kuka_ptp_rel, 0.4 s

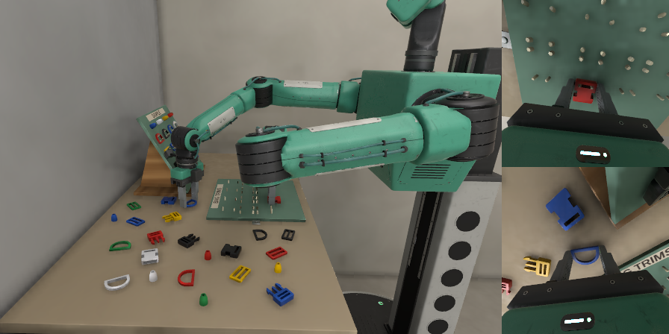R joints 93 13 -113 68 -79 70 -100, 695 -55 18, 0 0 -100, -46 -89 0, 49. L joints 81 8 -98 107 79 -84 100, 423 -81 23, 0 0 -100, 0 -100 0, 41. Torso joints 580. Base. Camera 493 850 453, 0 -95 -33, -100 -1 2

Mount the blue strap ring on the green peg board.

R: PTP_REL {A1 4.77, A2 4.53, A3 -0.21, A4 9.02, A5 0.90, A6 0.98, A7 22.45}
R: GRIP(39.1)
L: PTP_REL {A1 0.66, A2 0.07, A3 0.84, A4 0.43, A5 0.87, A6 -0.74, A7 0.14}
L: GRIP(52.4)
